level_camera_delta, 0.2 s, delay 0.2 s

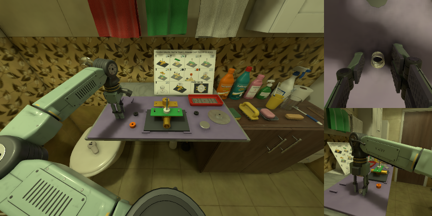R -227 405 439, 0 100 0, -1 0 -100, 39. Base. Camera 438, 0 65 76, 100 0 0

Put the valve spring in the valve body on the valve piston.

R500500500500499500475 B500500500
